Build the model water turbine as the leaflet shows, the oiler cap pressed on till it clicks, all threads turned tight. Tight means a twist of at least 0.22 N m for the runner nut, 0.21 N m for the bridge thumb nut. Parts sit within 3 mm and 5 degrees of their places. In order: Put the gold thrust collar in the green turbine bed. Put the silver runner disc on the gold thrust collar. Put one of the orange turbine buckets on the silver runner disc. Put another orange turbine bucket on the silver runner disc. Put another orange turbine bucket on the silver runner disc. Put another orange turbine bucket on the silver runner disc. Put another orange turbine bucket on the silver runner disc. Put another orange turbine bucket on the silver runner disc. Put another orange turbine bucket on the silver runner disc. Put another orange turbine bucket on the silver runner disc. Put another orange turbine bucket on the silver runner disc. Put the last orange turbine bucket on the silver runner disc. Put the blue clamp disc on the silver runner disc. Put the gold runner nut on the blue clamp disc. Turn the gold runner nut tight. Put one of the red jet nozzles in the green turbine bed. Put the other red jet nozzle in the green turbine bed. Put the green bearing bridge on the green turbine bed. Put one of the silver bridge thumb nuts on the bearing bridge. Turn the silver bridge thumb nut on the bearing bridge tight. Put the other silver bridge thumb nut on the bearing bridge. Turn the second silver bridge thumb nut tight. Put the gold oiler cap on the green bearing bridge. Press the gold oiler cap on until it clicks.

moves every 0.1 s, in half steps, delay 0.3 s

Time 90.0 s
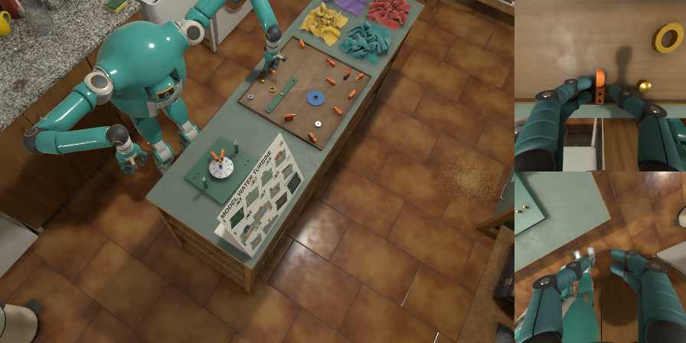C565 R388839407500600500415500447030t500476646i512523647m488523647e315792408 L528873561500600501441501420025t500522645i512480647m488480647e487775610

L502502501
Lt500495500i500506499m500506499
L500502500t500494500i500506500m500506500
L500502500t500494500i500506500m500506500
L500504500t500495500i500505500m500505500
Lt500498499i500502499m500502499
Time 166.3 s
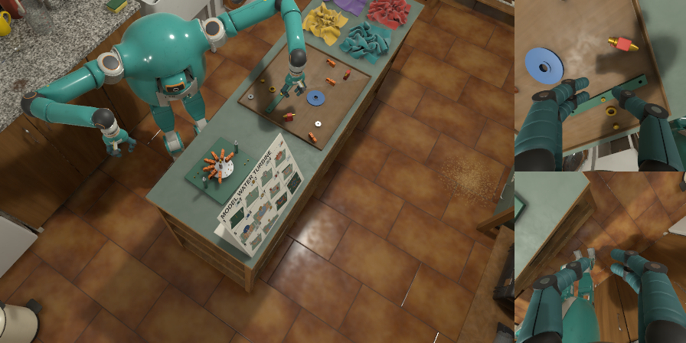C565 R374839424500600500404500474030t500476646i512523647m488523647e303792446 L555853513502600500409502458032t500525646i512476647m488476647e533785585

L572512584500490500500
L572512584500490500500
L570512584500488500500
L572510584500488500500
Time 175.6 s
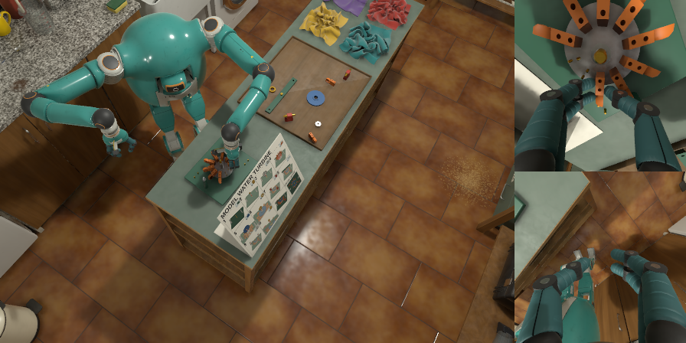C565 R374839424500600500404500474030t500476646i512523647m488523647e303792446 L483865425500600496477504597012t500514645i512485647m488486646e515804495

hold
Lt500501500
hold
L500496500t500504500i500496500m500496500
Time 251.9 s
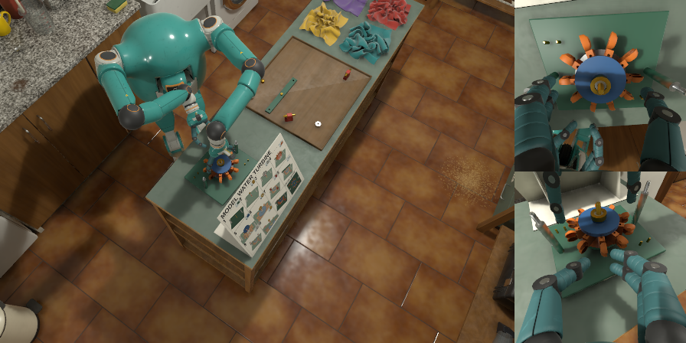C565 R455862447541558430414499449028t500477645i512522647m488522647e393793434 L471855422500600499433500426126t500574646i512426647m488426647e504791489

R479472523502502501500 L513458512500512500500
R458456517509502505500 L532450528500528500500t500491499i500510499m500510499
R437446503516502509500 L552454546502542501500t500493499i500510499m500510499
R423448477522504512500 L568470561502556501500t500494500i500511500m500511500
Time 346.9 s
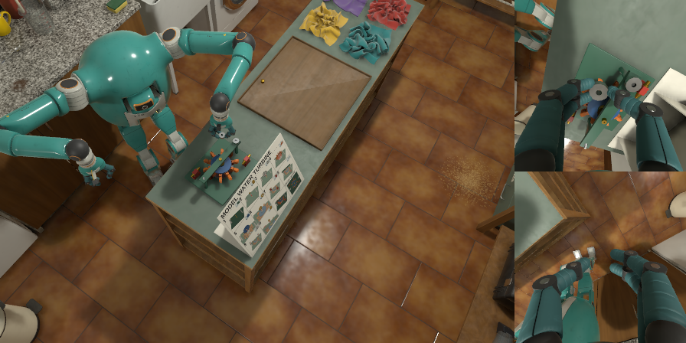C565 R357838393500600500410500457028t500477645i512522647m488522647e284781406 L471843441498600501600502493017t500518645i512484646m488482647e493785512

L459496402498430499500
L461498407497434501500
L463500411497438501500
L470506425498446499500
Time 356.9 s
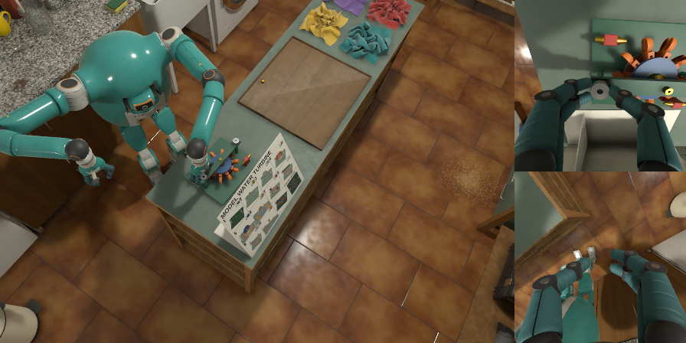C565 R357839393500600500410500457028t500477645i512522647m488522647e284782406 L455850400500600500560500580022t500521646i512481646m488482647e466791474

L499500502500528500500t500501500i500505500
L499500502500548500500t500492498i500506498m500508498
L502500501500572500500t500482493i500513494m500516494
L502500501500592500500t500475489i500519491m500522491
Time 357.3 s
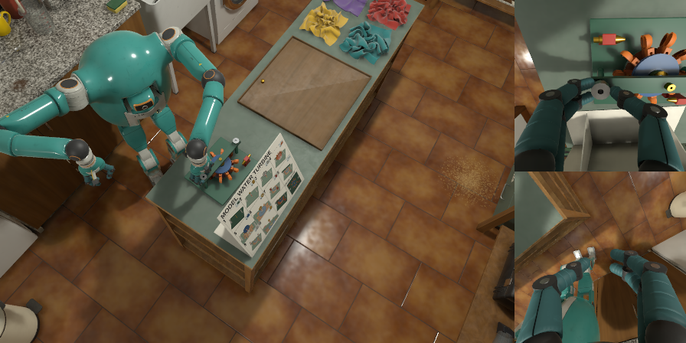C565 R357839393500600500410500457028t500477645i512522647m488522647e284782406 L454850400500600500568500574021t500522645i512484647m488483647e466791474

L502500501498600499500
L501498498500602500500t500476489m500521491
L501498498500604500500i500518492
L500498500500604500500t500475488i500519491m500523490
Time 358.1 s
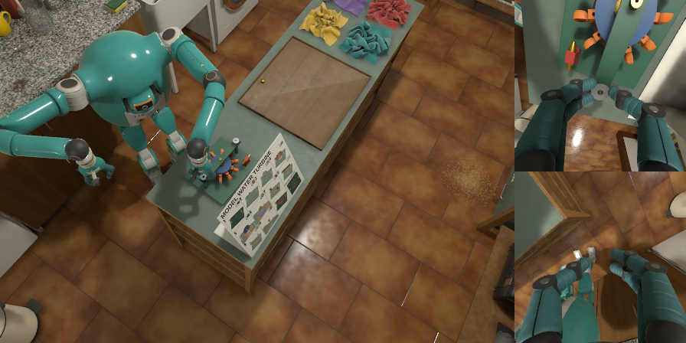C565 R357839393500600500410500457028t500477645i512522647m488522647e284782406 L455850401500600500586500448016t500519644i512487646m488485647e467794475

L498498499500604500500t500478490i500517492m500521491
L498500499500604500500t500482493i500514494m500518493
L498500499500604500500t500479491i500516493m500520492
L498498499500602500500t500476489i500518492m500522490
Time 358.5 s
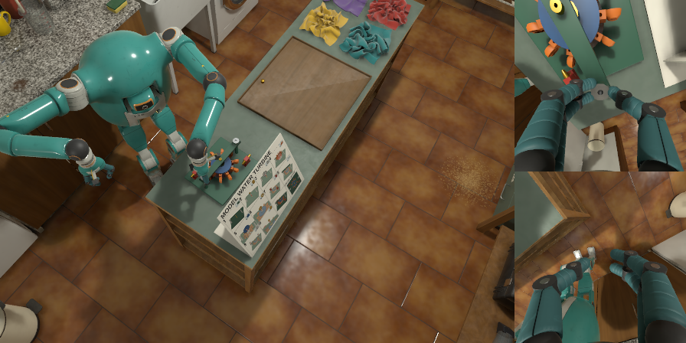C565 R357839393500600500410500457028t500477645i512522647m488522647e284782406 L455850401500600500524500403016t500519644i512487646m488485647e467795474

L498500499500602500500t500477489
L498500499498604499500t500476489
L497498501500604500500t500474487i500520490m500524488
L499498502500602500500
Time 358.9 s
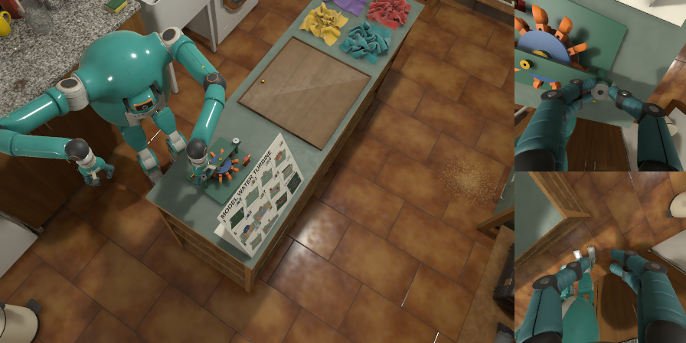C565 R357839393500600500410500457028t500477645i512522647m488522647e284782406 L455850400500600500449500414016t500519644i512487646m488485647e467796474

L499500502500604500500m500524489
L499498502500604500500
L499498502500604500500
L500498500502602501500
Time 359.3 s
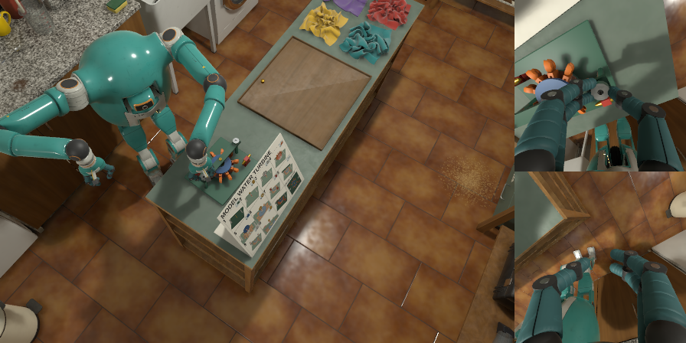C565 R357839393500600500410500457028t500477645i512522647m488522647e284782406 L455850400501600500403500475016t500519644i512487646m488485646e467797474

L499498502502602501500
L499498502500602500500t500476489i500518492m500522490
L499498502500604500500t500481492i500515494m500519492
L499498502500600500500t500478490i500517493m500521491
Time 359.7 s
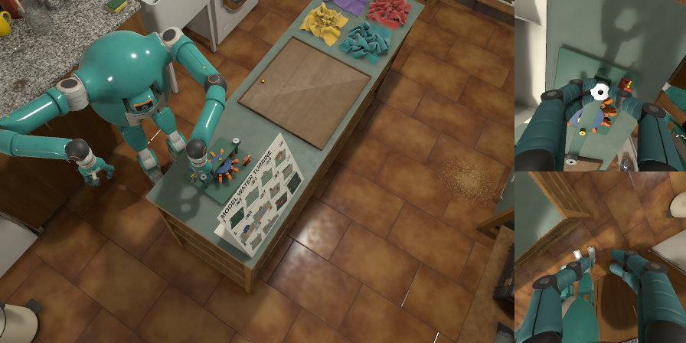C565 R357839393500600500410500457028t500477645i512522647m488522647e284782406 L455850400500600500414500551016t500519644i512487646m488485646e467798474

L500498500500582500500t500480492i500515494m500519492
L502498501500558500500t500478490i500517493m500521491
L502498501500530500500t500482492i500514494m500518492
hold
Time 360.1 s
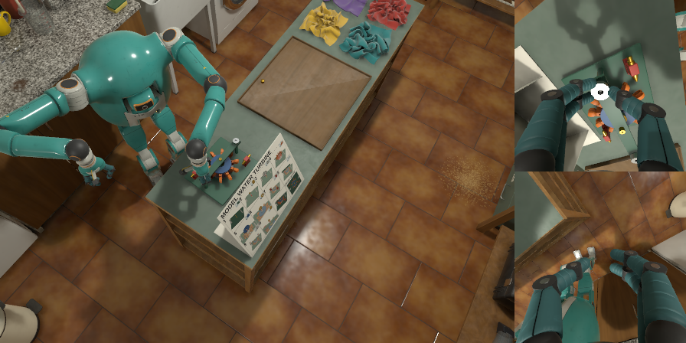C565 R357839393500600500410500457028t500477645i512522647m488522647e284782406 L454850400500600499472501596016t500519644i512487646m488485647e467798474

hold
L500500500500498500500t500486495i500510496m500514495
L500500500500494500500t500495499i500504499m500505499
L502498501500490500500t500501500i500499500m500499500
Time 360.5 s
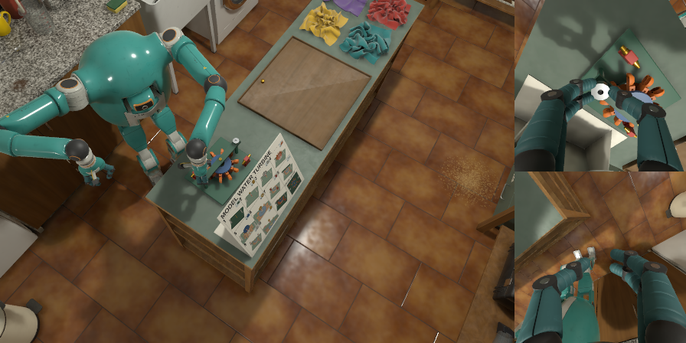C565 R357839393500600500410500457028t500477645i512522647m488522647e284782406 L454850400500600499491501600016t500520644i512487646m488485647e467798474

L502500501502484501500t500502500i500498500m500498500
L502500501500470500500t500503499i500497499m500497499
L499500502500452500500t500504500i500496500m500497500
L499500502500428500500t500503500m500497500e499490502
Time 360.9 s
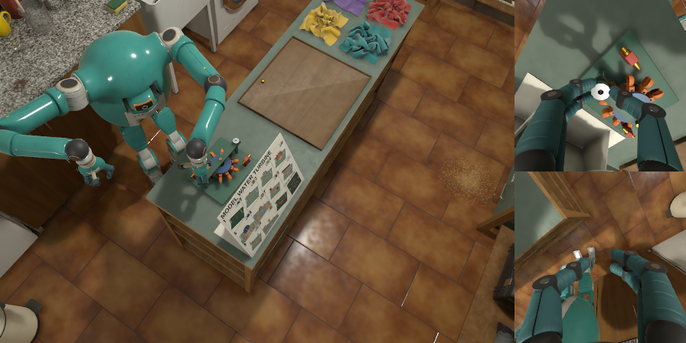C565 R357839393500600500410500457028t500477645i512522647m488522647e284782406 L454850400500600499486501599020t500521645i512485647m488483647e467798474

L500500500500408500500t500499500i500497500
L501498498500398500500
L500502500500396500500i500496500m500497500
L500500500500396500500t500500501
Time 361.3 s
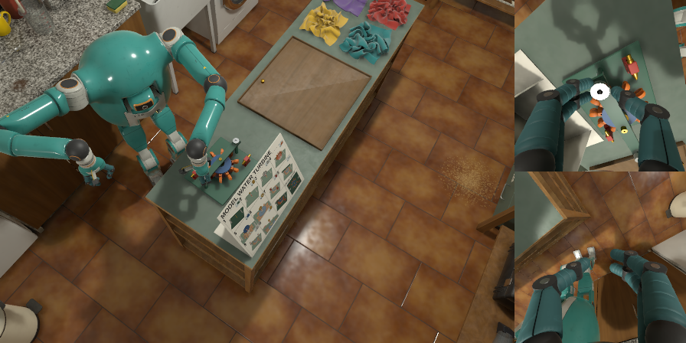C565 R357839393500600500410500457028t500477645i512522647m488522647e284781406 L454850401500600500445501583027t500525645i512481646m488480647e467797474

L500500500500396500500t500501501
L497500501500398500500
L497500501500398500500i500499500
L500500500500396500500
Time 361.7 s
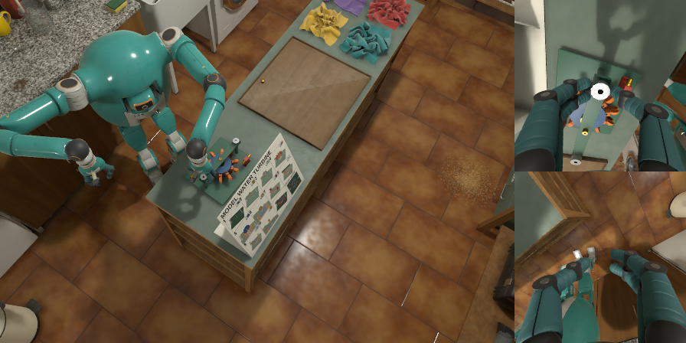C565 R357839393500600500410500457028t500477645i512522647m488522647e284781406 L455850400500600500402500519028t500523645i512478646m488478647e467796474

L503500499500396500500
L500500500498396499500
L500500500498396499500
L500498500500396500500
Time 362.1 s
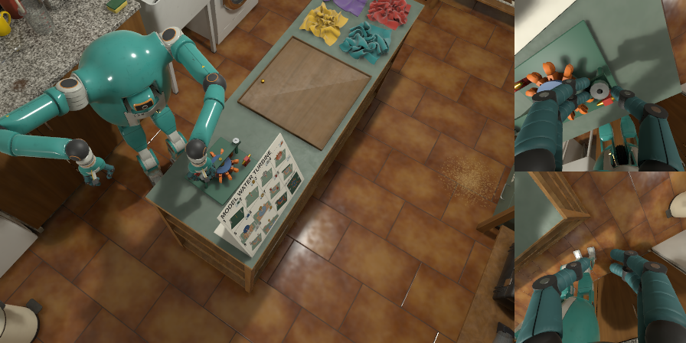C565 R357839393500600500410500457028t500477645i512522647m488522647e284781406 L454850400500600500417500445030t500524646i512477647m488477647e466796474

L500498500500396500500
L500500500500396500500
L500500500500398500500
L500500500500396500500
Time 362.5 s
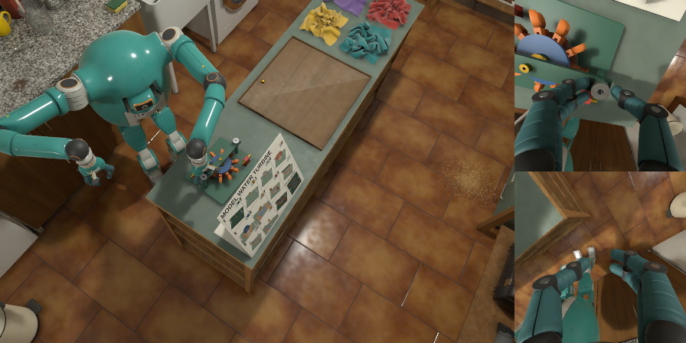C565 R357839393500600500410500457028t500477645i512522647m488522647e284781406 L454850400500600500481500402030t500524646i512477647m488477647e467795474

L500500500500396500500
L500500500500396500500
L500500500500396500500
L500500500500396500500
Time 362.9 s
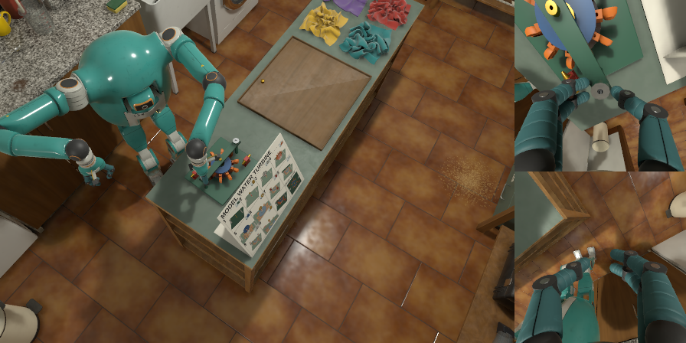C565 R357839393500600500410500457028t500477645i512522647m488522647e284781406 L454850400500600500556500417030t500524646i512477647m488477647e466794474

L500500500500396500500
L500500500500398500500
L500500500500396500500e498486504
L500500500498396499500
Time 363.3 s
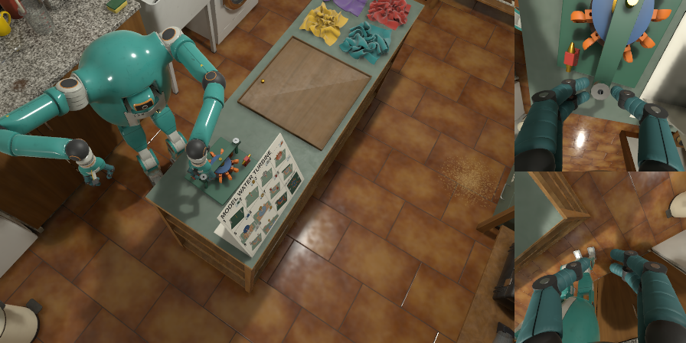C565 R357839393500600500410500457028t500477645i512522647m488522647e284781406 L454850400500600500598500481030t500524646i512477647m488477647e466793474

L500500500500400500500
L500498500499420502500
L500500500500442500500
L502500501500468500500
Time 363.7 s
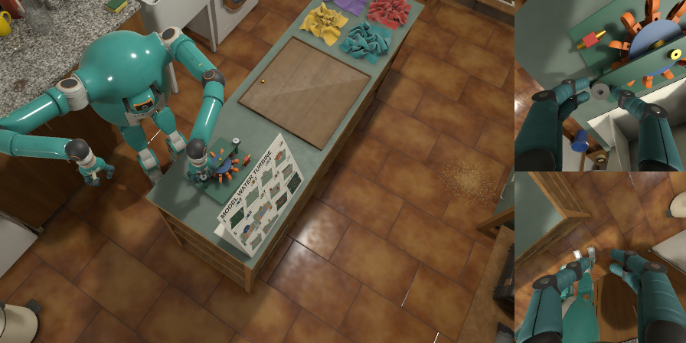C565 R357839393500600500410500457028t500477645i512522647m488522647e284782406 L454850400501600500583500556030t500524646i512477647m488477647e466791474

hold
hold
hold
Lt500495500i500505500m500506500
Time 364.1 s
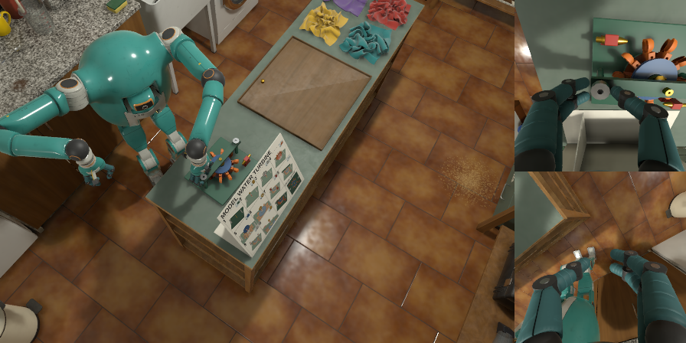C565 R357839393500600500410500457028t500477645i512522647m488522647e284782406 L455850400500600499557500582030t500524646i512477647m488477647e466790475

L500500500500502500500
L500500500500504500500t500495500i500505500m500506500
L500500500500504500500t500499500i500505500m500506500
L498500499500506500500i500505500m500501499
L498500499500508500500i500505500m500501499
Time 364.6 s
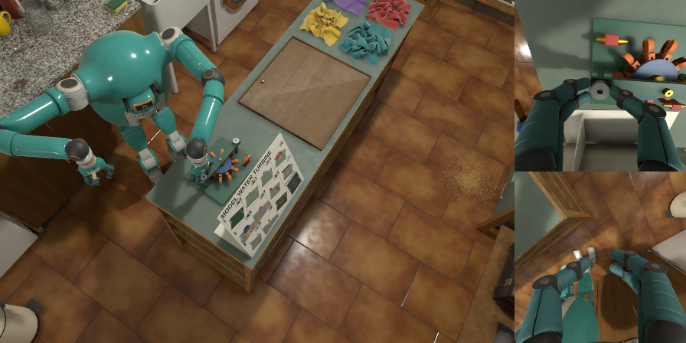C565 R357839393500600500410500457028t500477645i512522647m488522647e284782406 L455850400500600499558500581022t500521646i512480647m488481647e466790475

L500502500500508500500i500505500
L500500500500512500500t500492497i500504498m500506498
L500500500500528500500t500481493i500512495m500515495
L500500500500548500500t500477490i500515493m500518493
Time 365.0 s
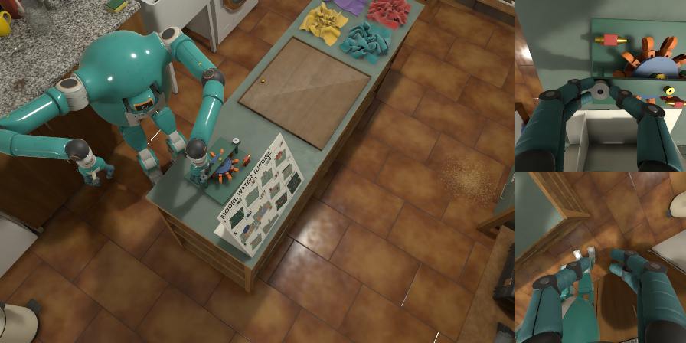C565 R357839393500600500410500457028t500477645i512522647m488522647e284782406 L454850400500600499562500578020t500521646i512484647m488483647e466790475

L500500500500574500500
L500500500500594500500i500515493
L500500500500600500500t500478490i500516493m500518493
L500500500500602500500
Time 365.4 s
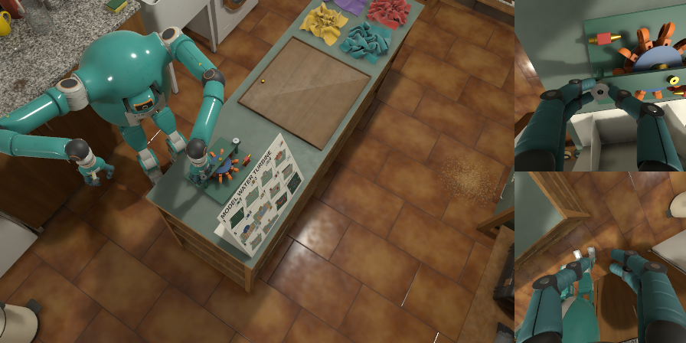C565 R357839393500600500410500457028t500477645i512522647m488522647e284782406 L455850400500600499582500558016t500519645i512486646m488484646e466791475

L498500499500604500500t500476489i500517493m500519493
L498500499500604500500t500474487i500519491m500521491
L500500500500602500500t500473486i500520491
L500500500500604500500t500472485i500521490m500523490
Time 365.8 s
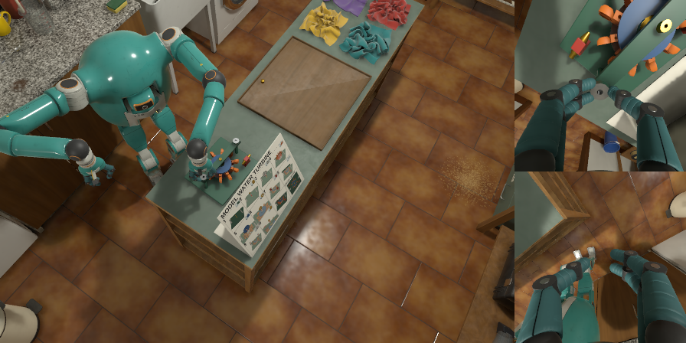C565 R357839393500600500410500457028t500477645i512522647m488522647e284782406 L455850400500600500599500486016t500519645i512486646m488485646e466793474

L498498499498602499500
L497498501498604499500
L499500502500604500500
L500500500500602500500
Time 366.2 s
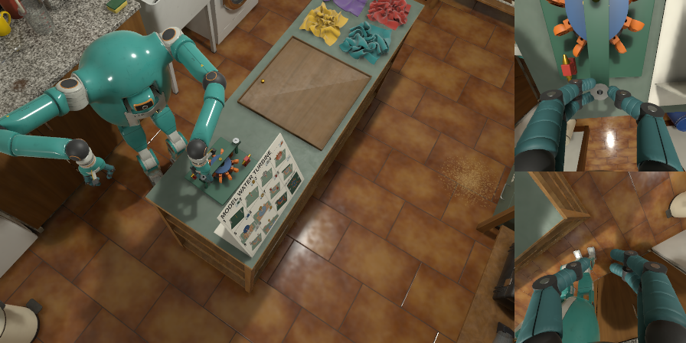C565 R357839393500600500410500457028t500477645i512522647m488522647e284782406 L455850400500600500560500420015t500518645i512486646m488485646e467794474

L500498500500604500500
L499498502500604500500
L499500502498604499500
L499500502498604499500
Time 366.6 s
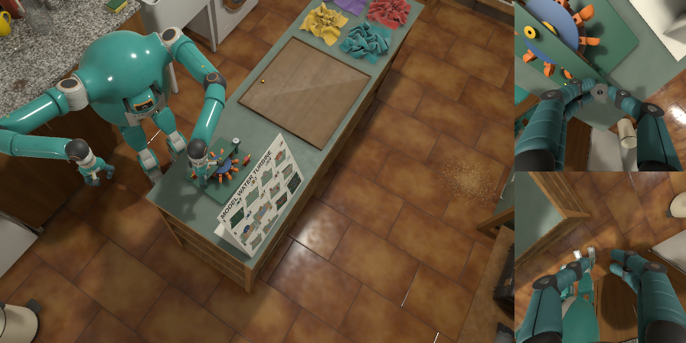C565 R357839393500600500410500457028t500477645i512522647m488522647e284782406 L455850400500600500486500401015t500518645i512486646m488485646e467795474

L500498500500602500500
L500498500500604500500
L500500500500604500500
L500500500500604500500
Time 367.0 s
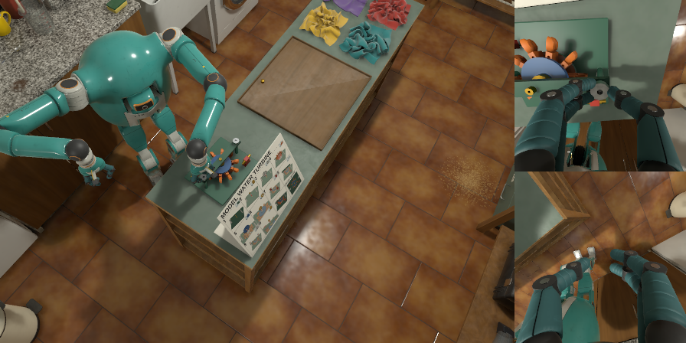C565 R357839393500600500410500457028t500477645i512522647m488522647e284782406 L454850400500600500420500439015t500518645i512486646m488485646e467796474

L500500500500604500500
L500500500500604500500
L500498500500604500500
L500498500500604500500
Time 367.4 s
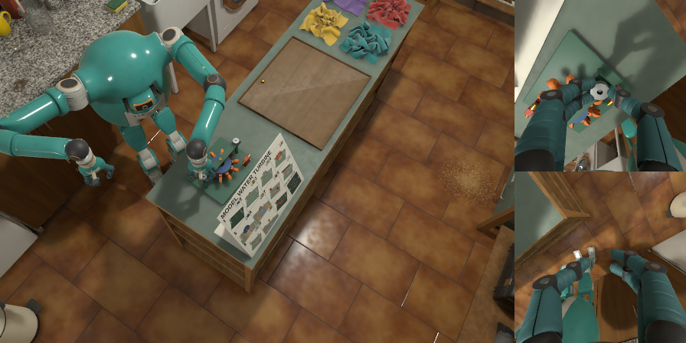C565 R357839393500600500410500457028t500477645i512522647m488522647e284782406 L454850400500600500401500514015t500518645i512486646m488485646e467797474

L500500500499602502500
L500500500499600502500
L500498500500582500500
L500498500500560500500
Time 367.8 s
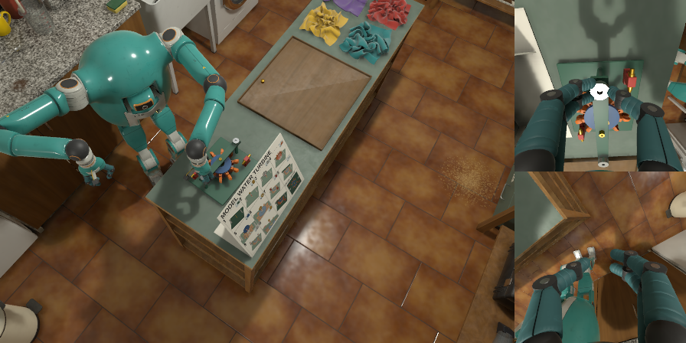C565 R357839393500600500410500457028t500477645i512522647m488522647e284782406 L454850400501600500440501580015t500518645i512486646m488485646e467798474

L501500498500532500500
hold
hold
hold
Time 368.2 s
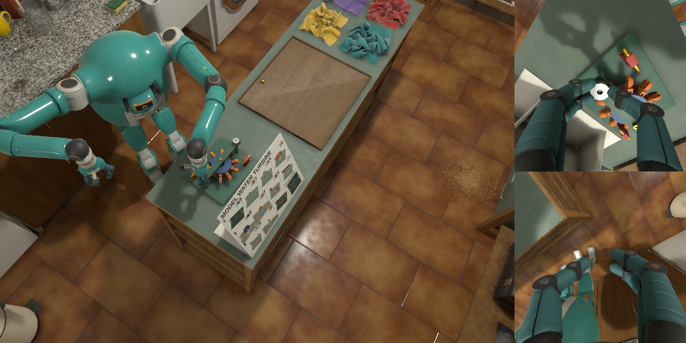C565 R357839393500600500410500457028t500477645i512522647m488522647e284782406 L454850400500600499490501599015t500518645i512486646m488485646e467798474

L500498500500496500500t500485494i500511496m500512496
L500498500500492500500t500499500i500501500m500501500
L500500500500490500500t500502500i500499500m500499500
L500500500502484501500t500502500i500497500m500498500
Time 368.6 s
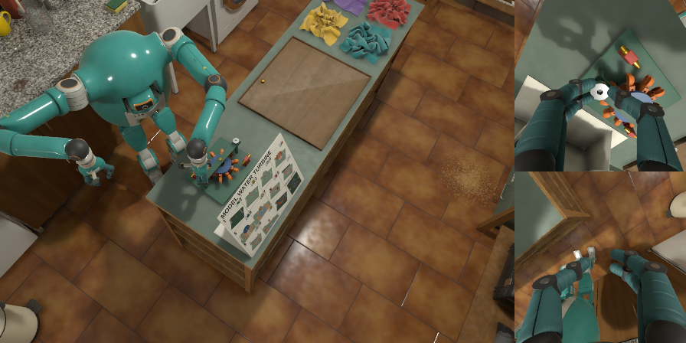C565 R357839393500600500410500457028t500477645i512522647m488522647e284782406 L454850400500600499491501600016t500518645i512486646m488485647e468798474

L500500500502470501500t500503499i500496499m500497499
L500500500500452500500t500504500i500493500m500494500
L500500500500428500500t500504500i500493500m500494500
L500500500500408500500t500501500m500496500
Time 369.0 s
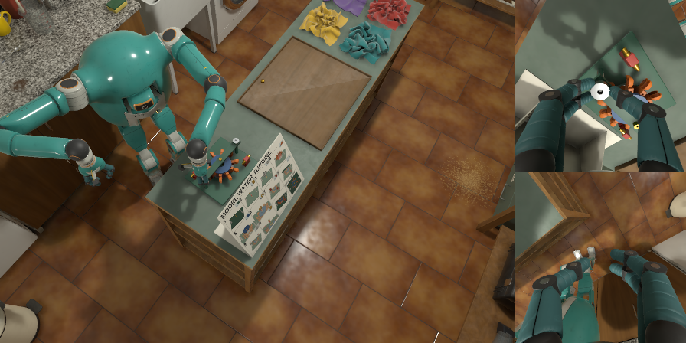C565 R357839393500600500410500457028t500477645i512522647m488522647e284782406 L454850400500600500477500597022t500522645i512483646m488482647e467798474

L500500500500398500500i500498500
L500500500500396500500
L500500500500396500500
L500500500500396500500
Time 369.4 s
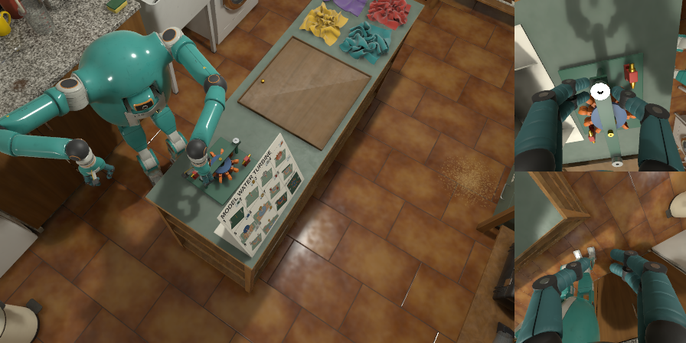C565 R357839393500600500410500457028t500477645i512522647m488522647e284782406 L454850400500600500423500564031t500525645i512477646m488477647e467798474

L500500500500396500500e499490502
L500500500500396500500
L500500500500396500500
L500500500500396500500
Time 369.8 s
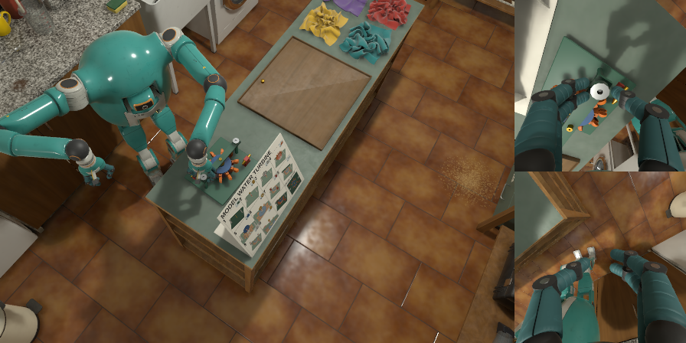C565 R357839393500600500410500457028t500477645i512522647m488522647e284782406 L454850400500600500400500490031t500524645i512477646m488477647e467797474

L500500500500396500500
L500500500500396500500
L500500500500396500500
L500498500500396500500
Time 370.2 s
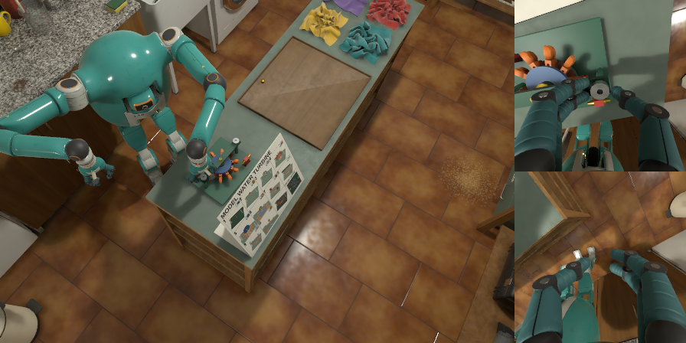C565 R357839393500600500410500457028t500477645i512522647m488522647e284782406 L454850400500600500437500423031t500524645i512477646m488477647e467796474

L500500500500396500500
L502500501500398500500
L502500501500396500500
L500500500500396500500
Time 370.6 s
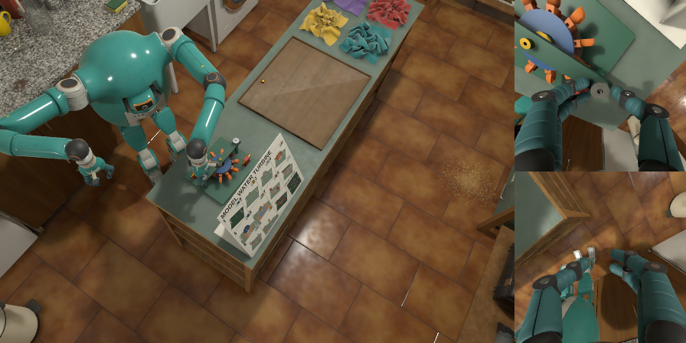C565 R357839393500600500410500457028t500477645i512522647m488522647e284782406 L454850400500600500510499401031t500524645i512477646m488477647e467795474

L498500499500396500500
L500500500500396500500
L500500500500396500500
L500500500500396500500
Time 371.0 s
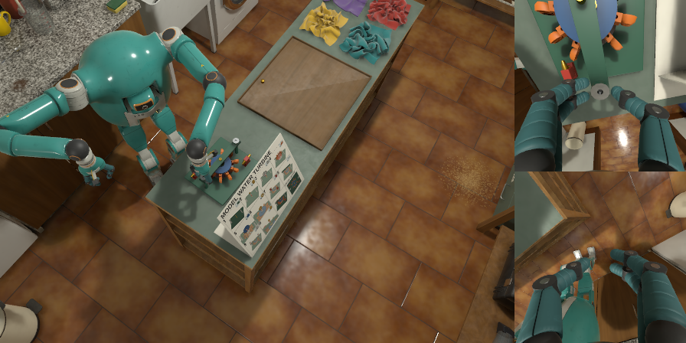C565 R357839393500600500410500457028t500477645i512522647m488522647e284782406 L454850400500600500578500437031t500524645i512477646m488477647e466794474

L500500500500396500500
L500500500500396500500
L500500500500396500500
L500500500500400500500
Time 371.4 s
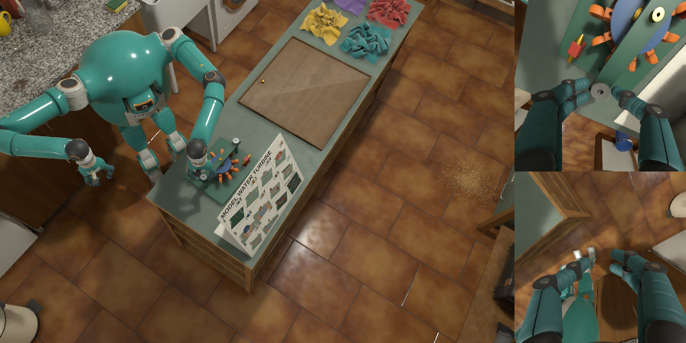C565 R357839393500600500410500457028t500477645i512522647m488522647e284782406 L454850400500600500599500511031t500524645i512477646m488477647e466793474

L500500500500418500500
L500500500500442500500
L500500500499468502500
hold
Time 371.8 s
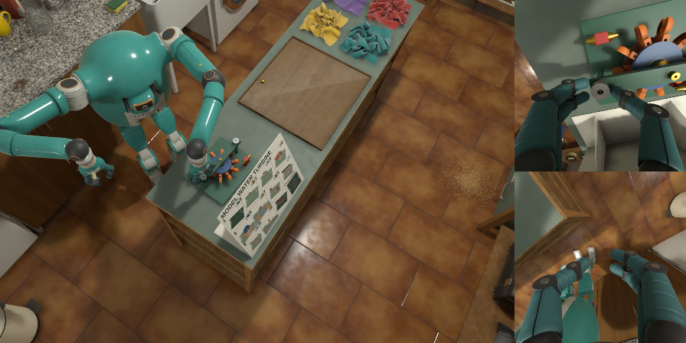C565 R357839393500600500410500457028t500477645i512522647m488522647e284782406 L455850400500600500567500574031t500524645i512477646m488477647e466792474

L500500500500500500500
hold
Lt500497500i500503500m500504500
Lt500496500i500504500m500505500
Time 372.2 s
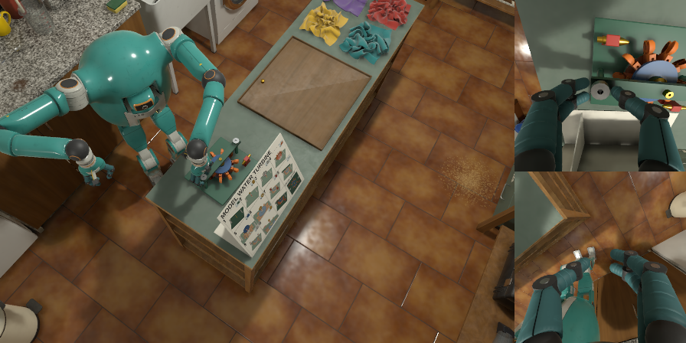C565 R357839393500600500410500457028t500477645i512522647m488522647e284782406 L455850400500600500556500583031t500524645i512477646m488477647e466791474

L500500500500502500500i500504500m500505500
L500500500500504500500t500496500i500504500m500505500
L500500500500506500500t500501500i500504500m500505500
L500500500500506500500i500504500m500505500
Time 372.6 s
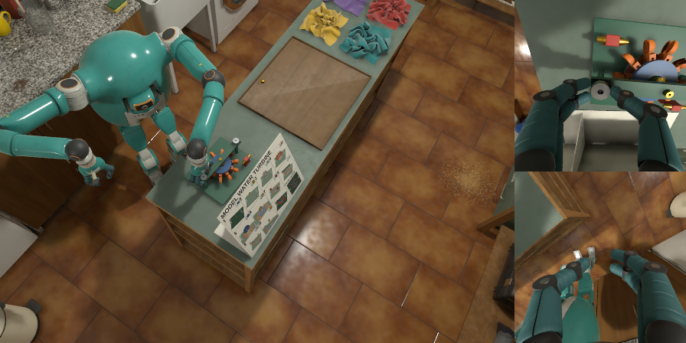C565 R357839393500600500410500457028t500477645i512522647m488522647e284782406 L455850400500600500557500582024t500521645i512480646m488481647e466791474

L500500500500506500500i500504500m500500499
L500500500500508500500i500504500m500499499
L499500502500514500500i500501500m500499500
L499500502500528500500t500491498i500506498m500508498
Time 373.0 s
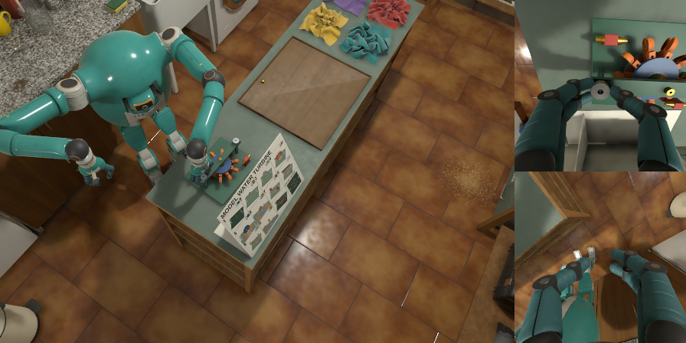C565 R357839393500600500410500457028t500477645i512522647m488522647e284782406 L454850400500600500561500580021t500522645i512484646m488484647e466791474

L502500501500546500500t500484494i500511495m500514495
L502500501500572500500t500483494i500513495m500515495
L500500500500594500500t500481492i500514494m500517493
L500500500500602500500i500514494
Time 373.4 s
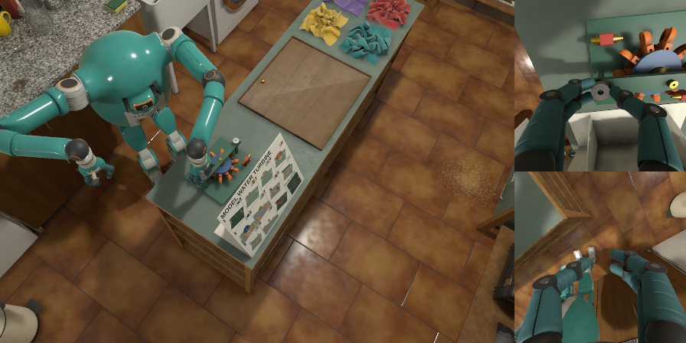C565 R357839393500600500410500457028t500477645i512522647m488522647e284782406 L454850400500600500576500565018t500520645i512486646m488484646e466792474

L501500498500602500500t500480491i500515494m500518493
L501500498500604500500
L500500500500604500500t500478490i500516493m500520492
L500500500498604499500t500476489i500519492m500522491
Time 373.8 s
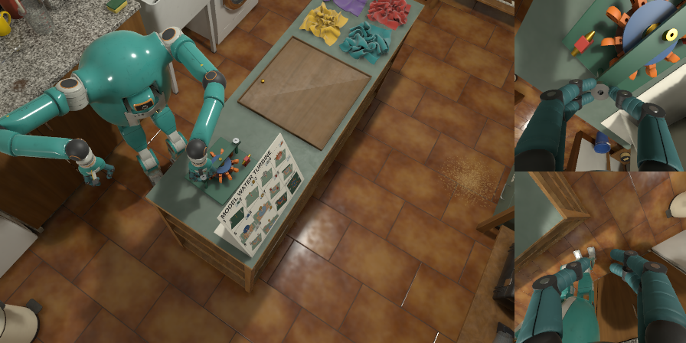C565 R357839393500600500410500457028t500477645i512522647m488522647e284782406 L454851401500600500600500496017t500519645i512486646m488484646e466793474

L500500500498604499500t500474487i500520491m500523490
L501498498500604500500
L499500497500604500500
L498500499500604500500t500474487
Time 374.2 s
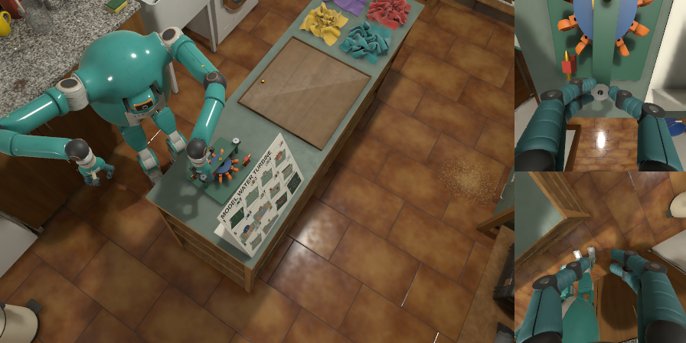C565 R357839393500600500410500457028t500477645i512522647m488522647e284782406 L455851401500600499568499426016t500519644i512487646m488485646e467795475

L498498499500604500500
L498498499500604500500
L498500499498604499500
L498500499498604499500
